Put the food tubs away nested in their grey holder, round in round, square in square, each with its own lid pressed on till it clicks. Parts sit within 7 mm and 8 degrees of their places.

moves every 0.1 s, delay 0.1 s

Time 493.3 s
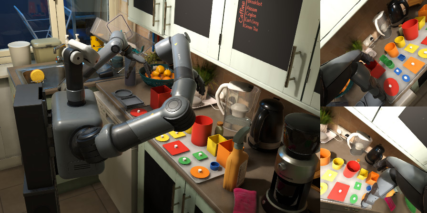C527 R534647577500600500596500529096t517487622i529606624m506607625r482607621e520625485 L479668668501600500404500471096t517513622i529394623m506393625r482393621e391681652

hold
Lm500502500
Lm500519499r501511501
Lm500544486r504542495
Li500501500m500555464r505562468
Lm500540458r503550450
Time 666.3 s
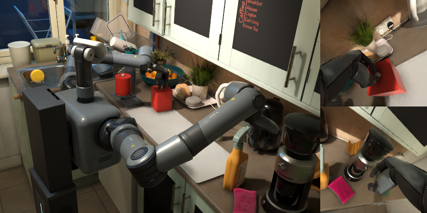C527 R590653484501600501600499504008t517529623i525563625m506544575r487541566e498640436 L512690694500600500419500442001t515467623i524444624m506455563r486457556e402642660

L489485504t503489497i499511496
L483488506500499500500t503488496i499512495
L477492508i499513495
L471495510499499500500t504487496
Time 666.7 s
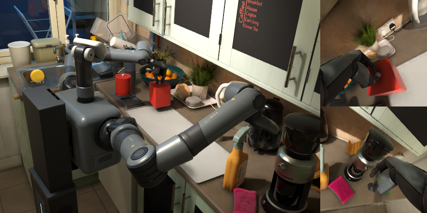C527 R590653484500600501600499504008t517529623i525563625m506544575r487541566e498640436 L506684697500600501419500441000t515467623i524445625m506455563r486457556e396640659

L467496512t504488497
L465496513500499500500
L465498513500499500500
L464499513
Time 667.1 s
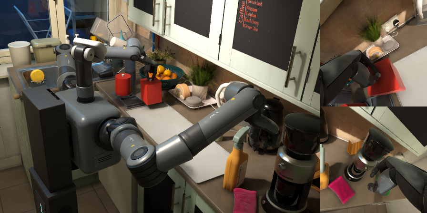C527 R590653484500600501600499504008t517529623i525563625m506544575r487541566e498640436 L492683703500600500420500440000t515466623i524445625m506455563r486457556e385639655

L464499513500499500500t502492498
L465500513
L468501512500499500500t500503502i500496503m500501512r500503510
L480500508t500500501i500498502
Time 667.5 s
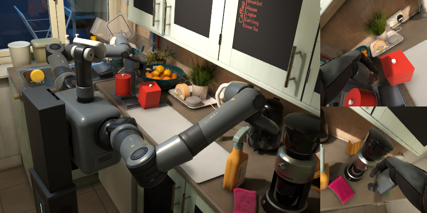C527 R590653484501600501600499504008t517529623i525563625m506544575r487541566e498640436 L477683709501600500420501439000t516461622i524451623m506455564r486457557e376637650

L493500502t500498501i500500501
L500500500t501496500
L501500500t500499500i500499500
L503500499t501507500i501491500
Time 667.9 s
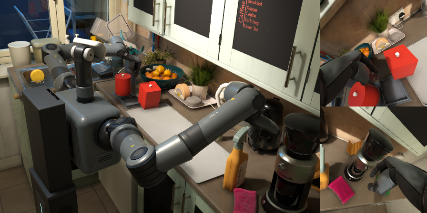C527 R590653484501600501600499504008t517529623i525563625m506544575r487541566e498640436 L473683710501600500421501439000t516461624i524448625m506456575r487460566e375637649

L506500497t500510500i501488500
L513500493500501500500t500509500
L520500489500502500500
L525500487500502500500
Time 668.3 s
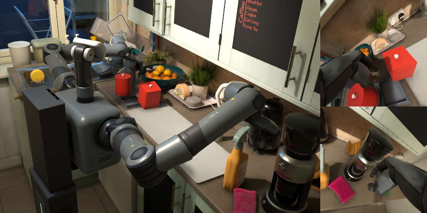C527 R590653484501600501600499504008t517529623i525563625m506544575r487541566e498640436 L477683708501600500420501440007t517470624i525437625m506456575r487460566e378638651

L526500486500502500500
L525500487500502501500
L524500488500502500500
L520499490500502500500
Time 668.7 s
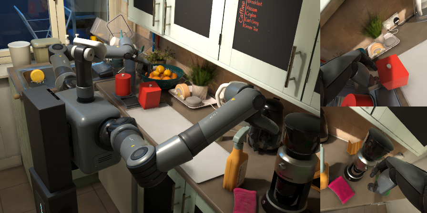C527 R590653484501600501600499504008t517529623i525563625m506544575r487541566e498640436 L488683702500600500418500442009t517471623i525436625m506456575r487460566e384639655

L513498493
L507499496
hold
L500501500
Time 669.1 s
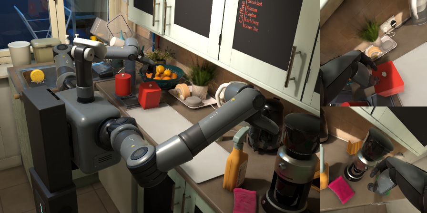C527 R590653484501600501600499504008t517529623i525563625m506544575r487541566e498640436 L494683699500600500418500443009t517471623i525436625m506456575r487460566e387639656

hold
hold
hold
L503502496505501503500
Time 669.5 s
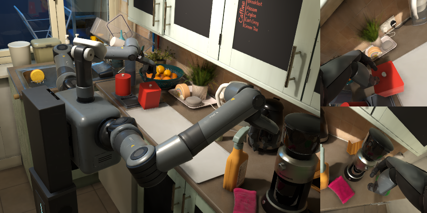C527 R590653484501600501600499504008t517529623i525563625m506544575r487541566e498640436 L494683699500600500418500443009t517471623i525436625m506456575r487460566e387639656

L506504492510501506500
L508505490512500507500
L508505491511500506500
L505509496507500504500
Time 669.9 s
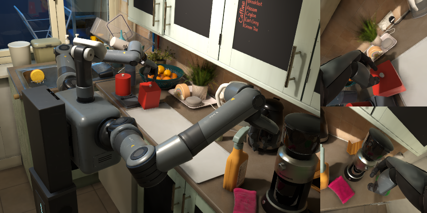C527 R590653484501600501600499504008t517529623i525563625m506544575r487541566e498640436 L496685696491598516417502444009t517471623i525436625m506456575r487460566e390640657

L500513501
L498514503
L498512502
L499509501
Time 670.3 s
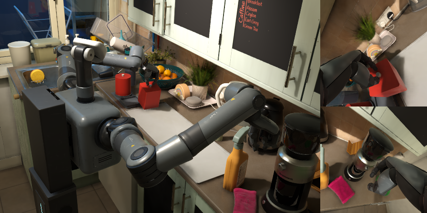C527 R590653484501600501600499504008t517529623i525563625m506544575r487541566e498640436 L496690697490598518417502444009t517471623i525436625m506456575r487460566e390642658

L499507501
hold
hold
hold
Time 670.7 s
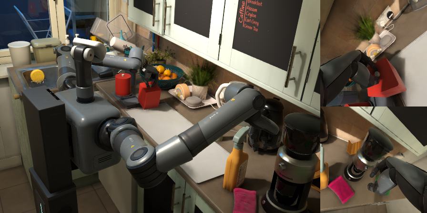C527 R590653483501600501600499504008t517529623i525563625m506544575r487541566e498640436 L496691697491598519417503444008t517471623i525437625m506456575r487460566e390642658

L499503501t500497500i500503500
L499501500t500495500i499505500
hold
Lt500496500i499506500
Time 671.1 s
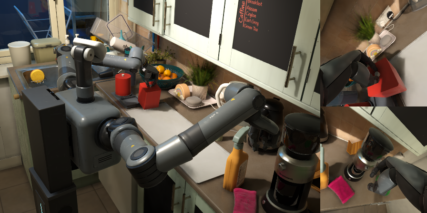C527 R590653484501600501600499504008t517529623i525563625m506544575r487541566e498640436 L496691697491598518417503444004t516468624i525439625m506456575r487460566e390642658

Lt500501500i499507500
Lt501499500i500505499
Lt501494498i499507497m500500499
Lt501487496i499509495m500500497r500500497
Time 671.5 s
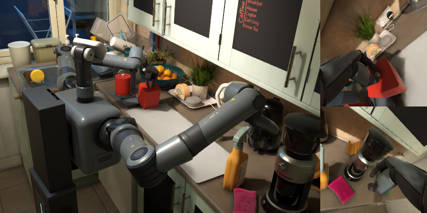C527 R590653484501600501600499504008t517529623i525563625m506544575r487541566e498640436 L496691697491598518417503444003t517468624i524442626m506456575r487460566e390642658

Lt502484495i499513494
Li499513495m500500497r500500497
L500500501500500500500t502487496m500500497r500500497
L500495501499500499500m500500497r500500497
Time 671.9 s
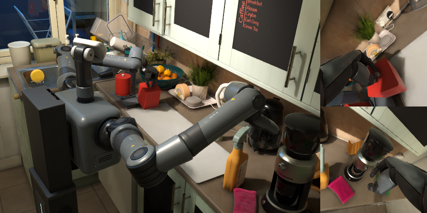C527 R590653484501600501600499504008t517529623i525563625m506544575r487541566e498640436 L496691697490598518417502444001t516466623i524442625m506456571r487460562e390642658

L499490501497500498500t502489497i499511496m500500497r500500497
L498486502496500498500t502490497i499510496m500500497r500500497
L495486502496500498500t504489497i499510496m500500497
L491486504496499497500t504487496i499512495m500500497r500499498
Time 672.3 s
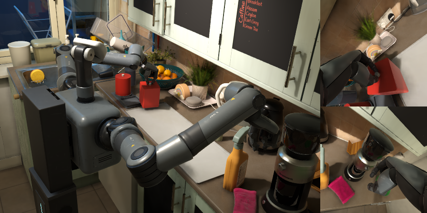C527 R590653484501600501600499504008t517529623i525563625m506544575r487541566e498640436 L495687698493599513417501444001t515466623i524443625m506456567r487460559e388641657

L487489506496499497500m500500497
L482493509496499498500r500499499
L478495511496498498500m500499498r500499499
L475496513496498498500r500499499
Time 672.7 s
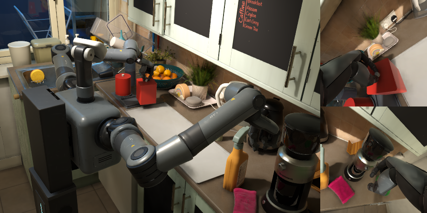C527 R590653484501600501600499504008t517529623i525563625m506544575r487541566e498640436 L488684701496600507419501442001t515466623i524443625m506455564r487459557e383639654

L473497514496498498500
L472498514496498497500
L472498514497498498500
L473498513498498499500
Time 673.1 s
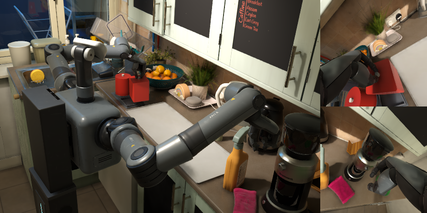C527 R590653484501600501600499504008t517529623i525563625m506544575r487541566e498640436 L476683708500600501420500440001t515466623i524443625m506455563r487458557e376637650

L475498511499498500500
L482498508500498500500
L489497506t505486496r500499500
L495498503
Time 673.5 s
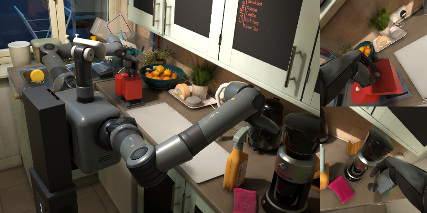C527 R590653484501600501600499504008t517529623i525563625m506544575r487541566e498640436 L468683712500600500422500438001t515466623i524443625m506455563r486458557e373636647

hold
L500500499
L500500499
hold
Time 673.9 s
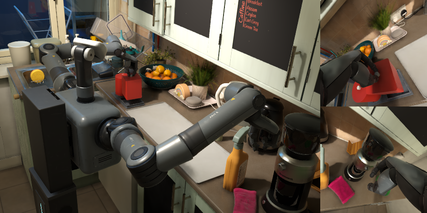C527 R590653484501600501600499504008t517529623i525563625m506544575r487541566e498640436 L468683712500600500422500438001t515466623i524442625m506455563r486457557e372636647

L500499500
hold
hold
hold
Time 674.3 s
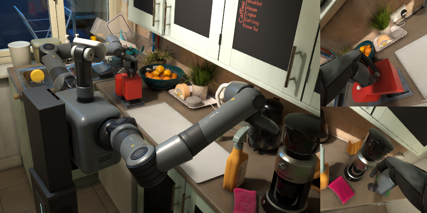C527 R590653484501600501600499504008t517529623i525563625m506544575r487541566e498640436 L468683712500600500422500438001t515466623i524442625m506455563r486457557e372636647

hold
hold
hold
L499499497500496500500
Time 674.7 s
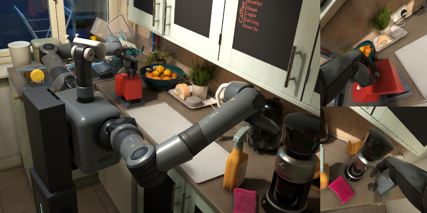C527 R590653484501600501600499504008t517529623i525563625m506544575r487541566e498640436 L468683712500600500422500438001t515466623i524442625m506455563r486457557e372636647

L498498495500493500500
L498497494500491500500
L498497495500492500500
L499499497500495500500
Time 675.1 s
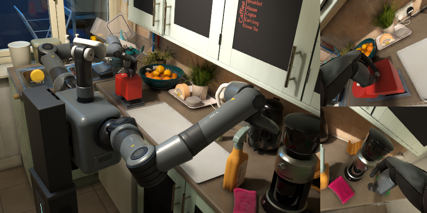C527 R590653484501600501600499504008t517529623i525563625m506544575r487541566e498640436 L467682710500600500430500429001t515466623i524442625m506455563r486457557e371636646

hold
L500501500
hold
hold
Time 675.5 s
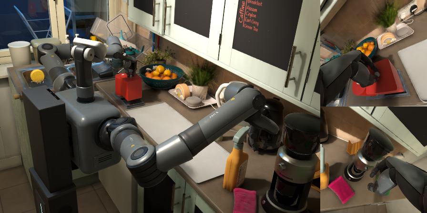C527 R590653484501600501600499504008t517529623i525563625m506544575r487541566e498640436 L467683710500600500431500428001t515466623i524442625m506455563r486457557e371636646

Lt506487496i499513495
hold
hold
hold
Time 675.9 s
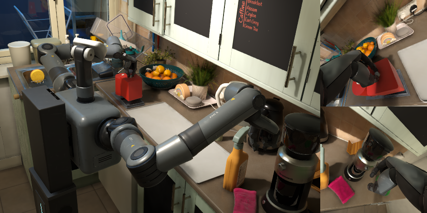C527 R590653484501600501600499504008t517529623i525563625m506544575r487541566e498640436 L467683710500600500431500428001t517466623i524442625m506455563r486457557e371636646

hold
hold
L500501499500501500500
L500503499500502500500
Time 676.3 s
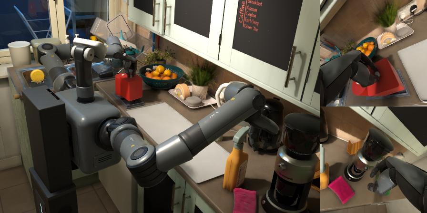C527 R590653484501600501600499504008t517529623i525563625m506544575r487541566e498640436 L467683710500600500430500428001t517466623i524442625m506455563r486457557e371636646

L499504500500503500500
L499505500500503500500t503486496
L500506500500503500500
L500507499500503500500
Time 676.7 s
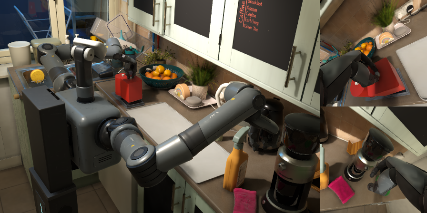C527 R590653484501600501600499504008t517529623i525563625m506544575r487541566e498640436 L467686710500600500427500431001t517466624i524442625m506455563r486457557e371636646

L500508499
L500509500
L500508500
L500505500
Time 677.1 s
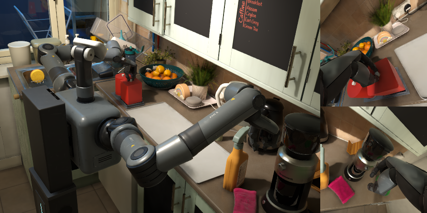C527 R590653484501600501600499504008t517529623i525563625m506544575r487541566e498640436 L467690710500600500426500432001t517466624i524442625m506455563r486457557e371636646

L500502499
hold
hold
hold
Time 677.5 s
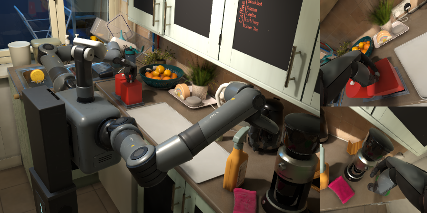C527 R590653484501600501600499504008t517529623i525563625m506544575r487541566e498640436 L467691710500600500426500432001t517466624i524442625m506455563r486457557e371637646

hold
L500502501
L500504501
L501505501
L501504502
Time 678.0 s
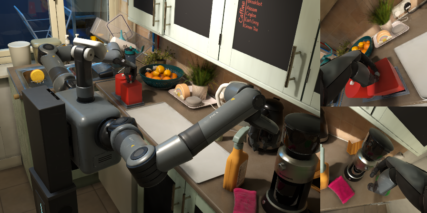C527 R590653484501600501600499504008t517529623i525563625m506544575r487541566e498640436 L467692710500600500426500432001t517466624i524442625m506455563r486457557e371637647

L501504501
hold
hold
hold
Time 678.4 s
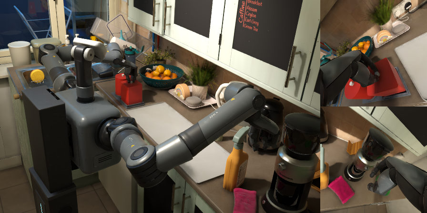C527 R590653484501600501600499504008t517529623i525563625m506544575r487541566e498640436 L467692711500600500426500432001t517466623i524442625m506455563r486457557e372637647

Lt501493498i499507498
Lt500501500i500501500
L500501499i500499500
L499500499t501502500i500499500
L499494499t501502500i500499499
L499488499t500503500i500498499
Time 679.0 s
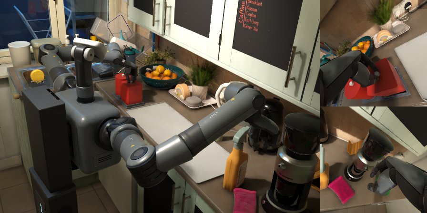C527 R590653484501600501600499504008t517529623i525563625m506544575r487541566e498640436 L467692711500600500426500432004t517467623i525439626m506455563r486457557e372637647

L497482498t500508500i501492499m500501504r500501504
L493479496t500509500i501491500m500500506r500501505
L487476492m500500506r500501505
L482476489t500503500m500500506r500501505
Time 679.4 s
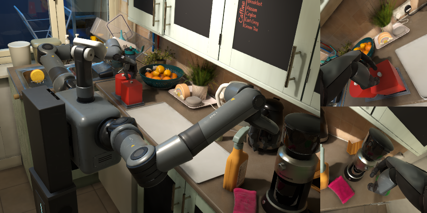C527 R590653484501600501600499504008t517529623i525563625m506544575r487541566e498640436 L465684710500600500426500432016t517476624i525431625m506455568r487458561e369635644

L478475487m500501505r500501504e483498484
L478475487m500501504r500501504
L479477488
L480479489499500500500
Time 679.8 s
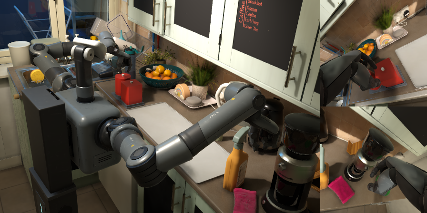C527 R590653484501600501600499504008t517529623i525563625m506544575r487541566e498640436 L456673704500600501426500432018t516477624i526430625m506456574r487459566e361634637

L485480491m500500501
L491483494
L496491498
L499498500
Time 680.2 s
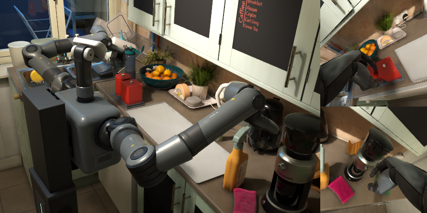C527 R590653484501600501600499504008t517529623i525563625m506544575r487541566e498640436 L450665701500600500426500432018t516477624i526430625m506456575r487460567e359634633

hold
L500501500
hold
hold
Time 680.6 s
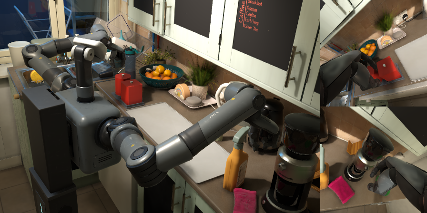C527 R590653484501600501600499504008t517529623i525563625m506544575r487541566e498640436 L450666701500600500426500432018t516477624i526430625m506456575r487460567e359634633

hold
hold
hold
hold
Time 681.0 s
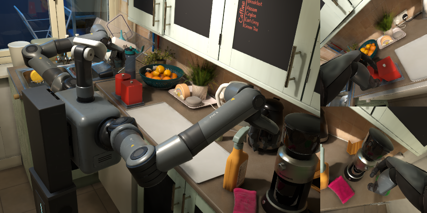C527 R590653484501600501600499504008t517529623i525563625m506544575r487541566e498640436 L450666701500600500426500432018t516477624i526430625m506456575r487460567e359634633

hold
hold
hold
hold
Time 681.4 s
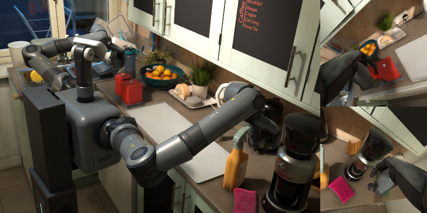C527 R590653484501600501600499504008t517529623i525563625m506544575r487541566e498640436 L450666701500600500426500432018t516477624i526430625m506456575r487460567e359634633

done
